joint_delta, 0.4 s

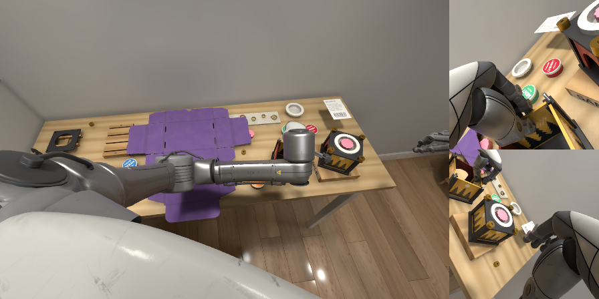R joints 14 48 3 120 67 -80 -29, 585 -375 1045, 25 -6 -97, 56 82 9, 104, tips 9 -10 133, 25 112 135, 7 113 135, -11 113 131. L joints 33 10 -59 94 -10 -88 73, 616 -19 889, 15 3 -99, -98 -11 -15, 0, tips 17 -43 134, 26 -58 136, 7 -58 135, -11 -47 60. Torso joints 824. Base. Head 24 56. Camera 121 26 1511, 51 23 -83, 40 -92 0

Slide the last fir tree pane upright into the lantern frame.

Ri500500500r500500500 L497500499496498506503503t500502500i500498500m500498500r500500500 B500500500 E499500
